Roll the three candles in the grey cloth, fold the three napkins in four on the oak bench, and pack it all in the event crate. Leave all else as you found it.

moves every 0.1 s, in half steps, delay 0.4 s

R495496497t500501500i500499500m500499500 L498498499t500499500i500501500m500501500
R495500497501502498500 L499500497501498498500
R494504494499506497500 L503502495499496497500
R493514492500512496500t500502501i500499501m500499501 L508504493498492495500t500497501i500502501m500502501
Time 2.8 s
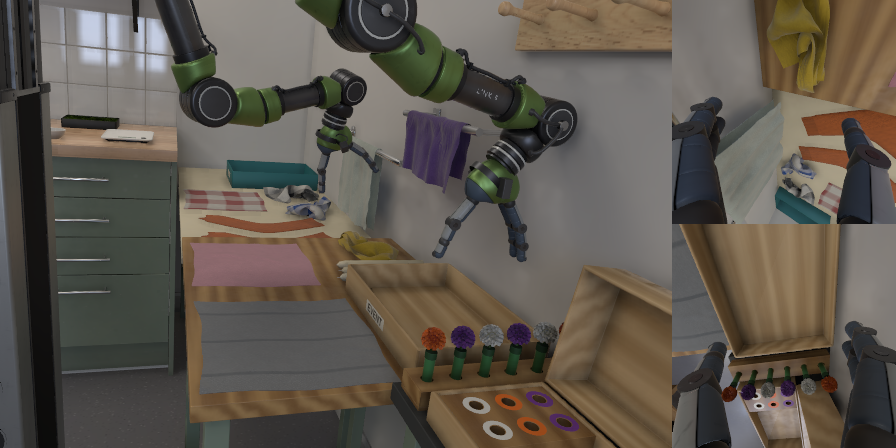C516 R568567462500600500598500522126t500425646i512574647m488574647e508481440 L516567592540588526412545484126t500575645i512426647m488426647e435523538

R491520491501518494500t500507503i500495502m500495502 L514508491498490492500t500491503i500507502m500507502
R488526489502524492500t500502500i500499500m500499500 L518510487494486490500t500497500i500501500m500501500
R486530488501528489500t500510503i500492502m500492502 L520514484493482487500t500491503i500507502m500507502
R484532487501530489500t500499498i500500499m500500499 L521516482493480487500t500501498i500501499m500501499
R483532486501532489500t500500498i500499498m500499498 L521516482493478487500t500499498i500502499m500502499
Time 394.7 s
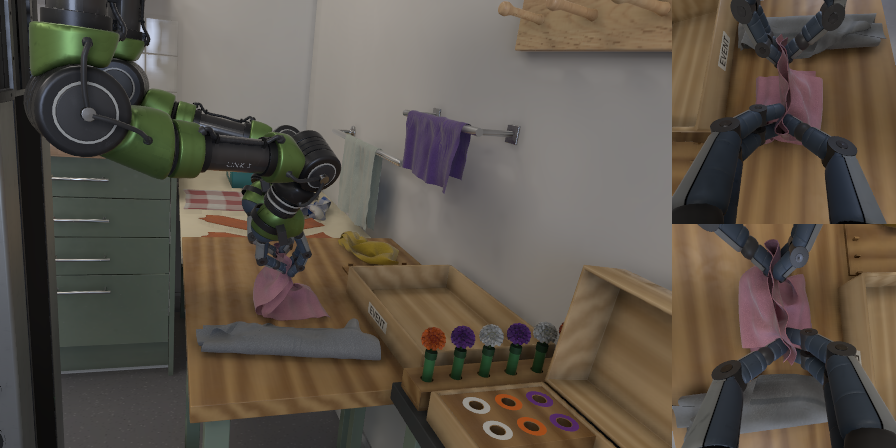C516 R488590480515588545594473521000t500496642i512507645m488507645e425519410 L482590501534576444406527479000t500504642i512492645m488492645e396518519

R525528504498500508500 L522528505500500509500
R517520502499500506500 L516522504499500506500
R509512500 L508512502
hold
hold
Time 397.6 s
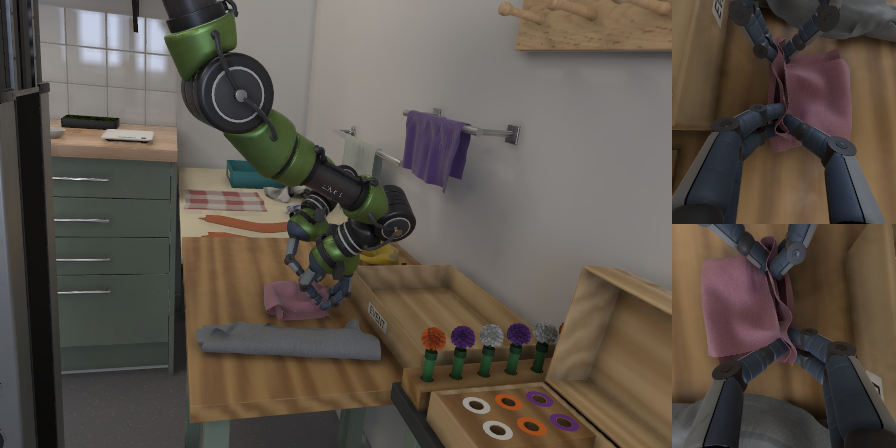C516 R504606484486591538597506522000t500496642i512507645m488507645e464511431 L497605505510579439403495478000t500504642i512492645m488492645e439512528

R504498500t500497500i500503500m500504500 L503498499t500509502i500493501m500493502
R504498500t500497500i500504500m500504500 L503498499m500496501
R504498500 L504498500t500504500i500495500m500495500
R504498500t500496500i500504500m500504500 Lt500503500
R504498500 L504498502t500503500i500496500m500496500
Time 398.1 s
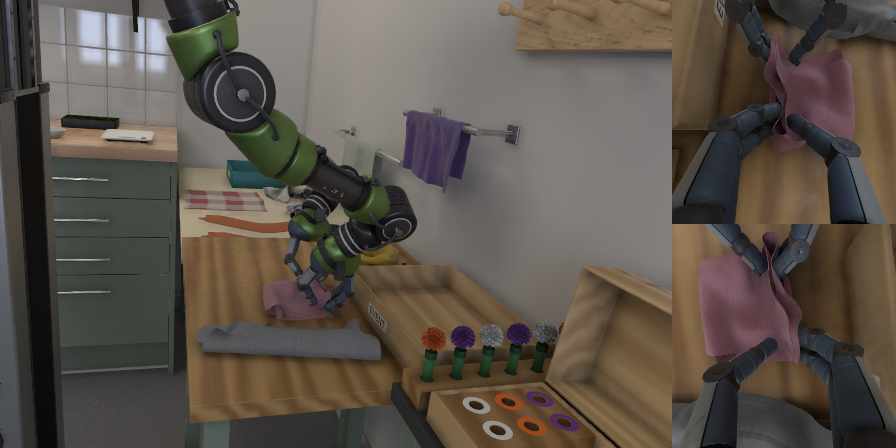C516 R505606484486591538597506522014t500483645i512515646m488514647e465510432 L498605506510579439403495478008t500513645i512488646m488487646e440512528

R504498500i500503500m500503500 L504498500t500503500i500497500m500497500
L504498500
R502498501
L500498500
R500498500
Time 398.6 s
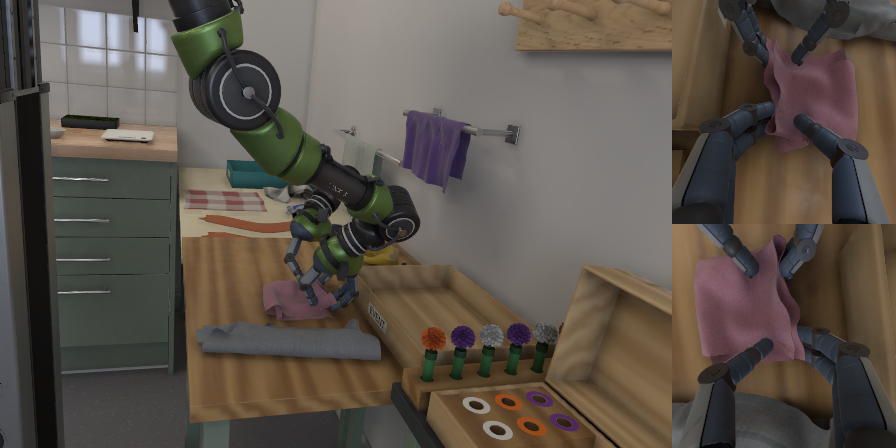C516 R506606484486591538597506522023t500479645i512519646m488519647e466509432 L499605506510579439403495478021t500520646i512481647m488481646e442511529

hold
hold
R500498500501500498500 L500498500
R504498500501500494500t500499500m500501500 L504498500502500496500t500501500i500499500m500499500
R508496502503502490500 L508496502504500493500
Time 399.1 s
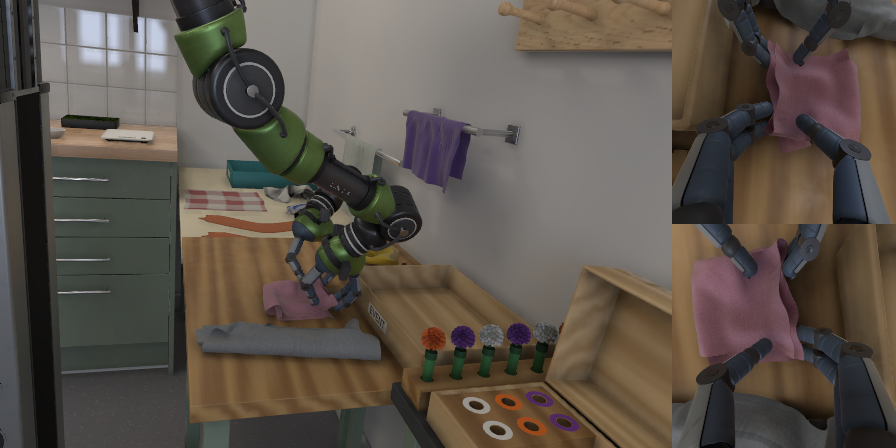C516 R507606484486591538597506522026t500478645i512521646m488521647e467509433 L500605506510579439403495478025t500522646i512479647m488479646e443511529

R510494503503502486500t500498500i500501500 L510494503505500487500
R506488501506500480500t500499500 L506488506508500481500i500499500m500499500
R503478499507500474500t500499500i500501500m500501500 L503478506512500477500t500501500i500499500m500499500
R498464495509500471500 L496464512518498475500
R495450493508500468500t500499500i500501500m500501500 L493448517521498473500i500499500m500499500
R493446492510500469500 L492444523524496472500
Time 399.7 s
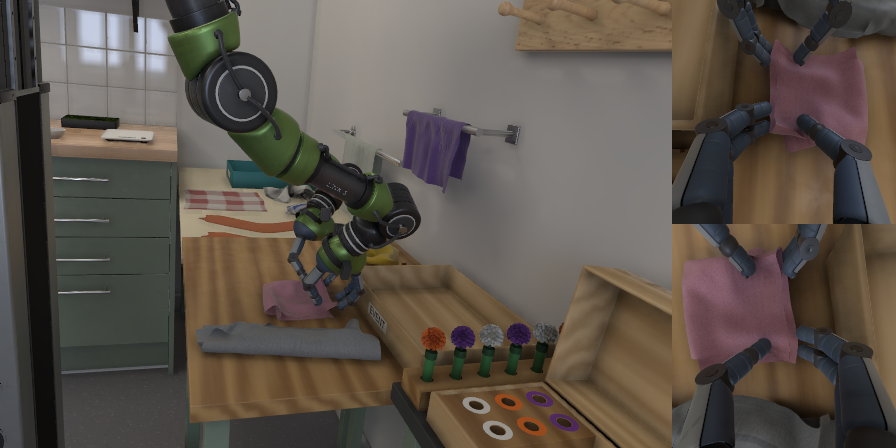C516 R509606485492591540598499521028t500477645i512522646m488522647e465510432 L502604507514579441402501478027t500523646i512478647m488478646e441512529

R492448494511500472500t500499500i500501500m500501500 L491446529525496475500t500501500i500499500m500499500
R493456496510498478500 L492454544526494477500
R492462498508498481500t500499500i500501500 L495460561527494480500
R489470499509498484500 L498464580527492483500
R485472499509498484500i500501500m500501500 L498466597528490486500
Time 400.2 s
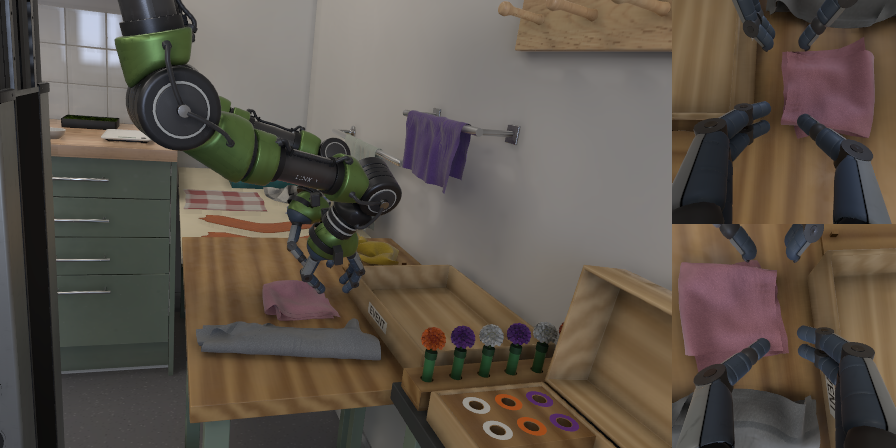C516 R509597484512588545595477521030t500476645i512523646m488523647e449516423 L502596511530583453405522478029t500524646i512477647m488477647e423517525

R481474497509498487500 L498470610528488486500
R478474495508498489500t500499500i500501500m500501500 L498474617527488487500
R479476498510498490500 L501478621526488489500
R479476498510498490500i500501500m500501500 L504482620524490493500
R479476498510496490500 L509488614523490494500
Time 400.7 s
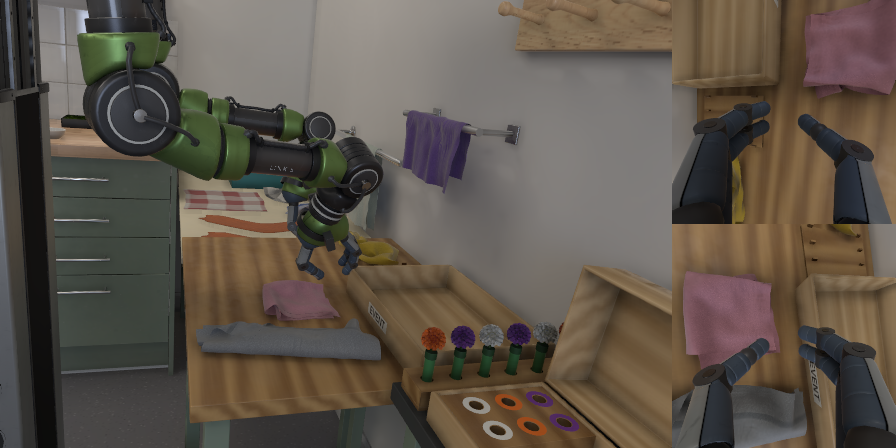C516 R507589484523583551590462520032t500475646i512524647m488524647e438518418 L501587527544586472410539480031t500524646i512477647m488477647e411519522

R478474499508496489500t500499500i500501500 L512494609522490498500
R478472502509496487500 L515500603519490499500
R478472504511496488500 L519504601516490500500
R476472507511496488500 L525510602516490500500
R476474510512494491500m500501500 L528514599516490500500
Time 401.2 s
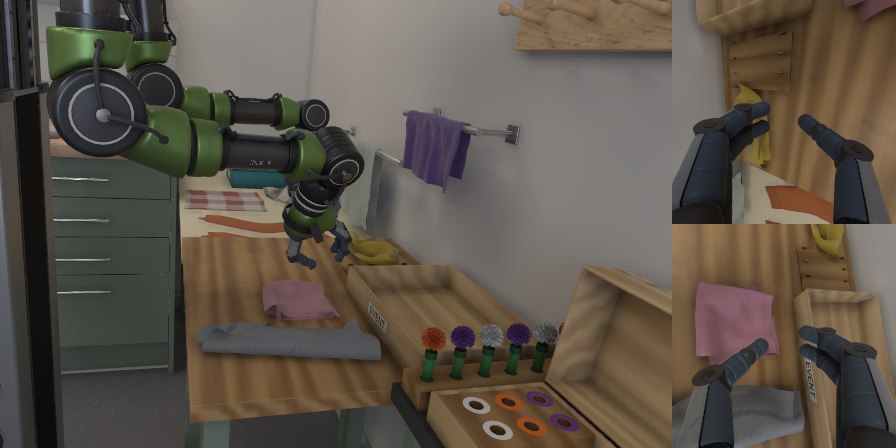C516 R503584483528577557587454519034t500474646i512525647m488525647e429519413 L503583554551585492415549481031t500524646i512477647m488477647e411519524

R476476510509494491500 L528516592513492500500
R479478509509496491500 L527516580511494501500
R482482508508496493500 L522514564509496500500
R486486506 L517510545506496501500
R492492502504498497500 L507506524
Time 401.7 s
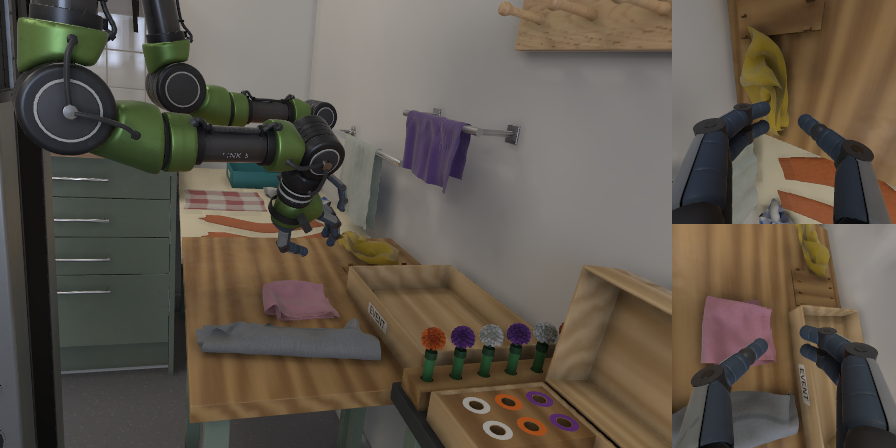C516 R498578485532570564582445518035t500473646i512525647m488525647e422518408 L508585577552585506417552481031t500524646i512477647m488477647e420517530

hold
hold
L498498499
hold
hold
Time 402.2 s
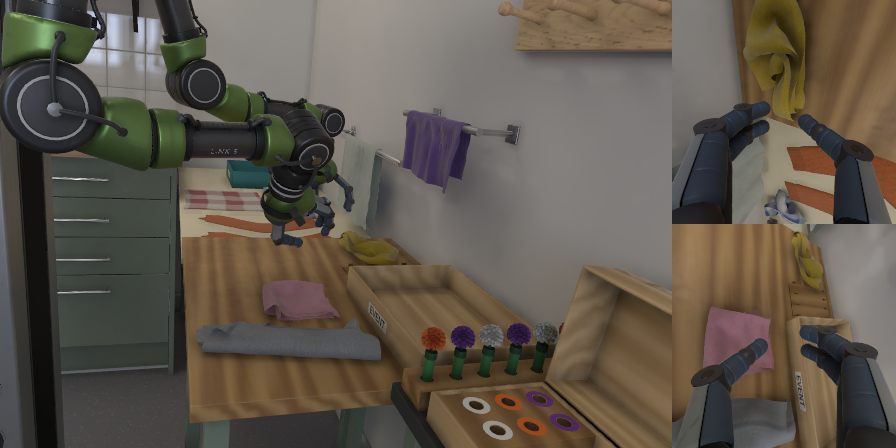C516 R495575487534565568579441518036t500473646i512525647m488526647e418518406 L512588589551585511417552481031t500524646i512477647m488477647e429515537

L503504499
L508512502
L515524506
L520532509501500498500
L525538509
L525540509
L523540508
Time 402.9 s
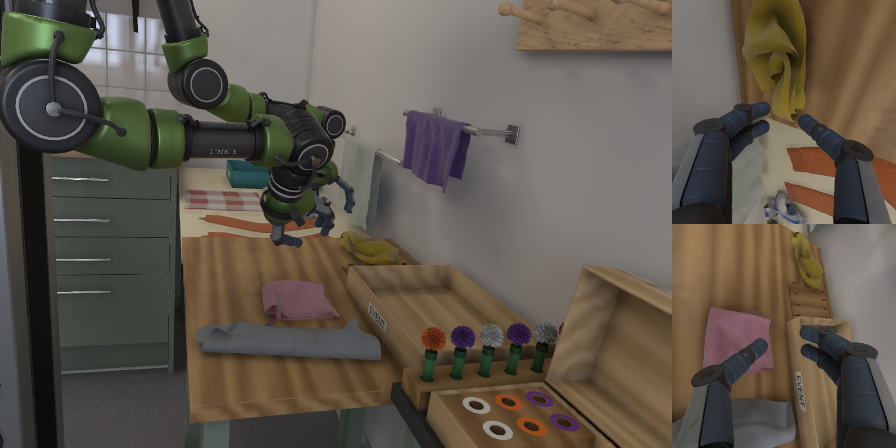C516 R495575487534565568579441517036t500473646i512525647m488526647e418518406 L513590589551585511417552481031t500524646i512477647m488477647e430514538

L520536506
L517530507
L513526505
L510522503
L506518501
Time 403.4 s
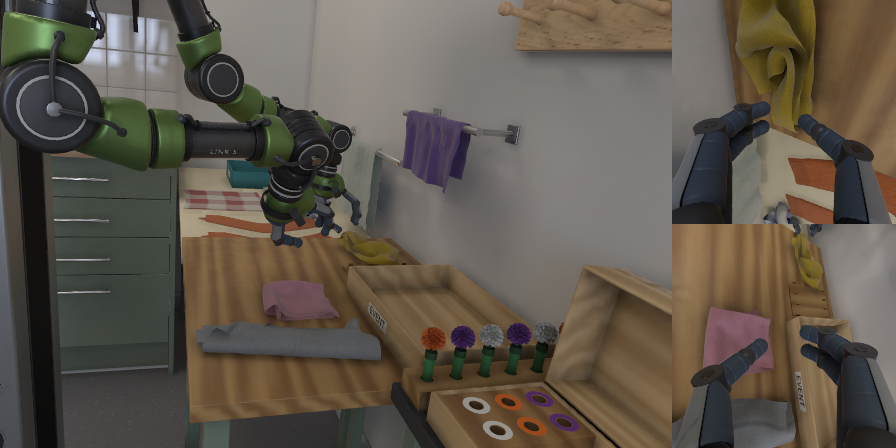C516 R495575487534565568579441517036t500473646i512525647m488526647e418518406 L519599591551585512417553481031t500524646i512477647m488477647e437511542

L503512499
L503506499
hold
hold
L498498499
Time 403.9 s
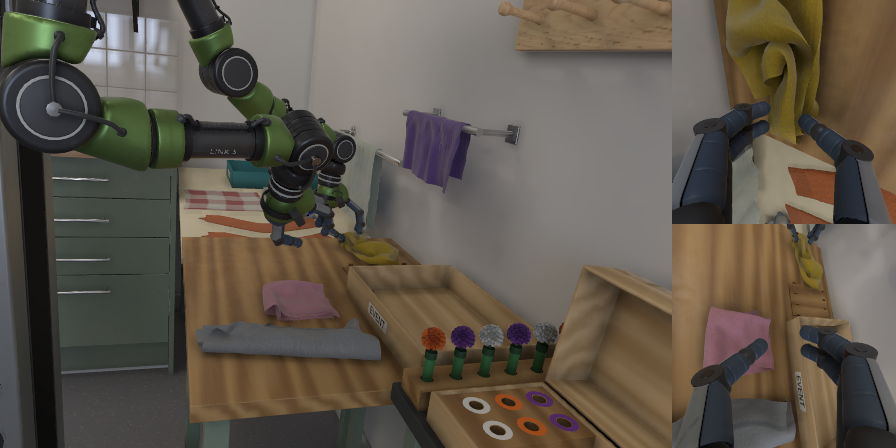C516 R495575487534565568579441517036t500473646i512525647m488526647e418518406 L521604592551585512417553481031t500524646i512477647m488477647e443507546

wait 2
Lt500496499i500502500m500502500
Lt500493498i500505499m500504499
Lt500491497i500507498m500506498
Lt500494498
Lt500495499i500505499m500505499
Li500502500m500503500
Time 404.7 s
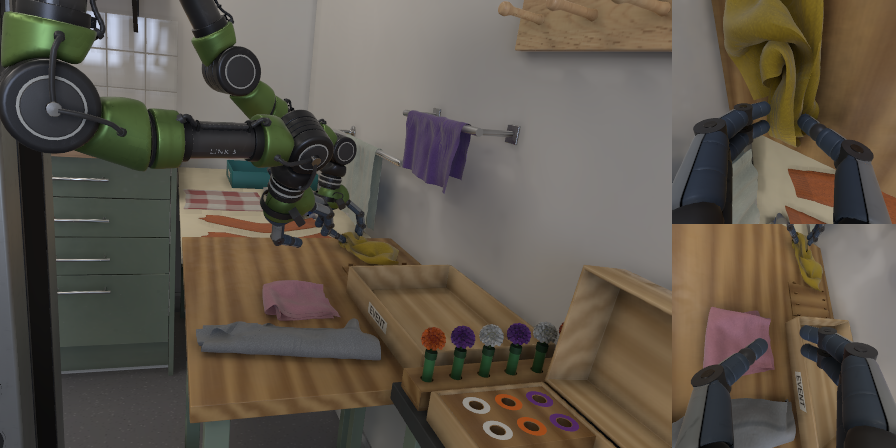C516 R495575487534565568579441517036t500473646i512525647m488526647e418518406 L522605592551585512417553481028t500523646i512477647m488477647e445506547

Lt500494498i500505499m500505499
Lm500505499
Lt500495498i500505499m500505499
Lt500497500
Lt500495499i500505499m500504499
hold
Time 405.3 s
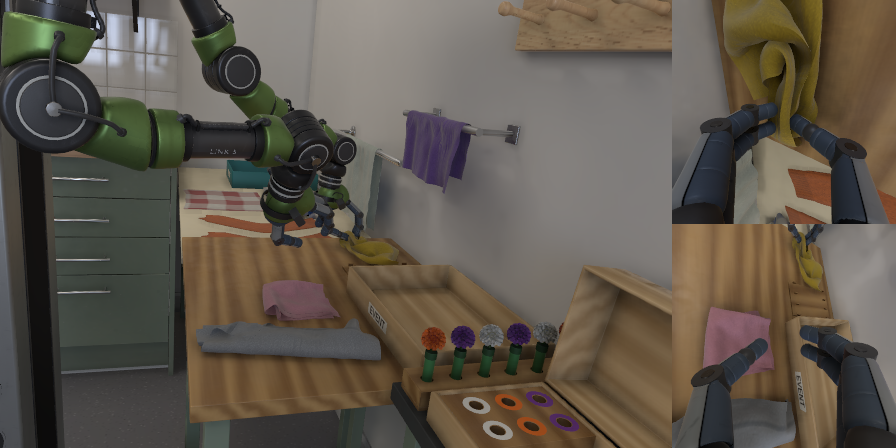C516 R495575487534565568579441517036t500473646i512525647m488526647e418518406 L522605592551585512417553481011t500513643i512485645m488485645e445506547

L498500499t500495498i500505499m500505499
Lt500496499
Lt500495499i500504499m500505499
Li500504499m500505499
Lt500493497i500506498m500507498
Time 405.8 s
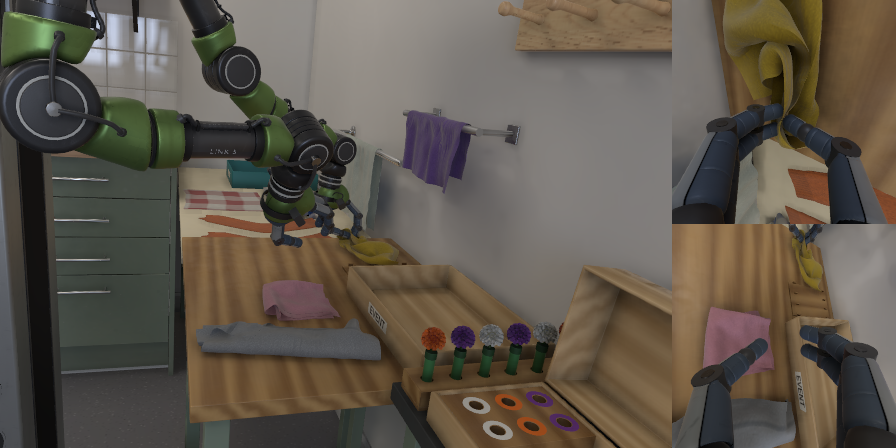C516 R495575487534565568579441517036t500473646i512525647m488526647e418518406 L522605592551585512417553481000t500507641i512491644m488490644e445506547

hold
Lt500492496i500507497m500508497
Lt500491496i500508497
Lt500490496m500509497
hold
hold
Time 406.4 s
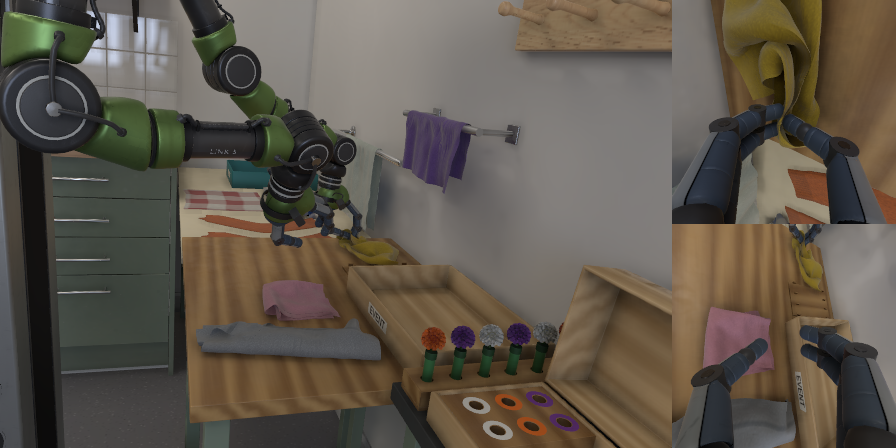C516 R495575487534565568579441517036t500473646i512525647m488526647e418518406 L522605592551585512417553481000t500507642i512492644m488491645e445506547

Lt500490495i500509497
Lm500510496
hold
Lt500489495i500509496
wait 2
R497498501 L499494497
R497496501502498501500 L497490496
R498494504504498500500 L496484498501500498500
R498492504504496500500 L495476497
R496490507507496499500 L491470495502500496500
R495488509507494499500 L490462493501500494500
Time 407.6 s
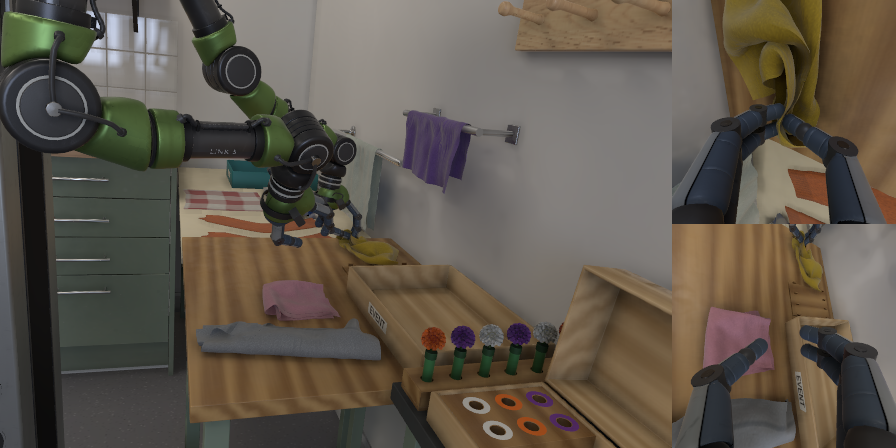C516 R495575487534565568579441517036t500473646i512525647m488526647e418518406 L522605592551585512417553481000t500507643i512492645m488491645e445506547

R495488509509494500500 L489458492501500494500
R496486512509492500500 L489454492501500494500
R496486512509492500500 L487452491501500494500
R495484513510492498500 L485450490501502494500
R494484515510492498500 L483444486502502492500
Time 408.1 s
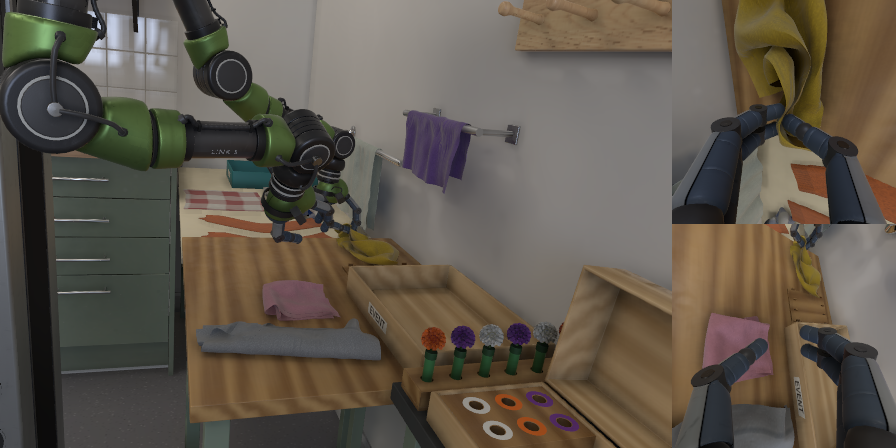C516 R495573488532563571579441517036t500473646i512525647m488526647e418518406 L521600592553584512418554481000t500506643i512492645m488491645e440509544

R495482518511490497500 L482438483500502491500
R494482520511488497500 L479434480500502491500
R493480521512488495500 L478432477498502490500
R493480521512488495500 L475430475499502488500
R493480521514490496500 L473428474499504488500
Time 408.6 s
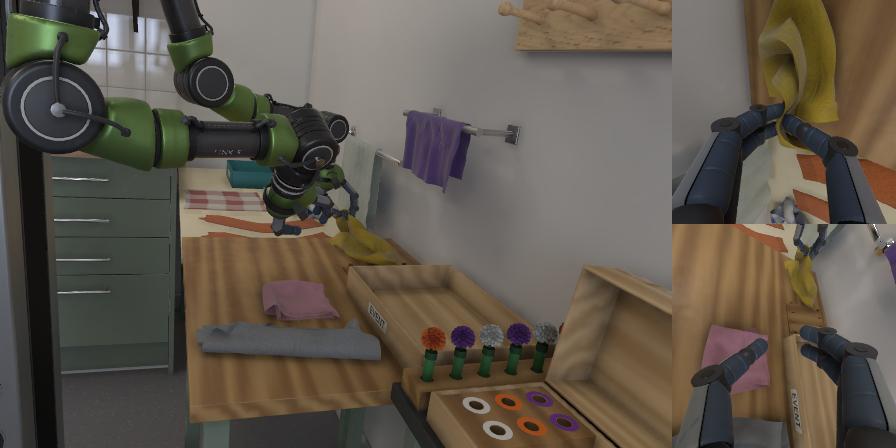C516 R494570492527558577577439518036t500473646i512525647m488526647e419518407 L518590590557581513421558482000t500506643i512492645m488491645e431514538

R491480520514490496500 L473428474499504488500
R491482520513492498500 L473428474498504490500
R491484520513492498500 L475430475497504489500
R493486521513494500500 L477434476497504489500
R494486520513498505500 L477438476498504490500
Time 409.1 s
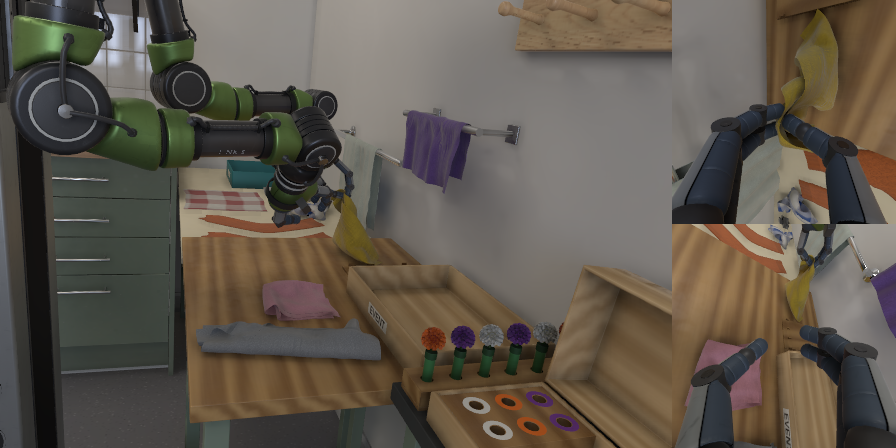C516 R493566497522550584574435519036t500473646i512525647m488526647e421518407 L514575585563577511425564483000t500506643i512492645m488491645e421517532

R495486518512500507500 L478440477498504490500
R493488517510502510500 L478442477498504490500
R493488517511502513500 L480442478498504490500
R493488517509504516500 L478444477498504490500
R493488517509504521500 L479444480498504490500
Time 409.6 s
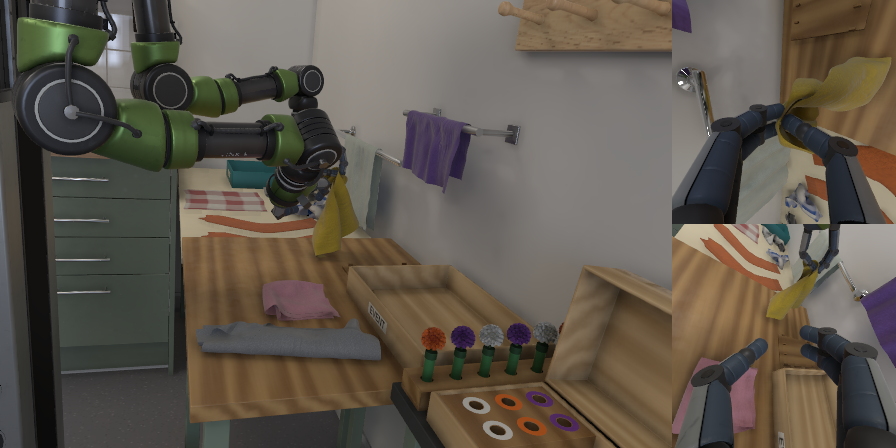C516 R492562502518541589573433516036t500473646i512525647m488526647e422518408 L508560580569572508430569484000t500506643i512492645m488491645e414518527

R491490516507506524500 L479444480498504490500
R494490515508506527500 L479446480498504490500
R494490515507508529500 L479446480498504490500
R494490515508508532500 L480448478498504492500
R492490514508510536500 L480448478498504492500
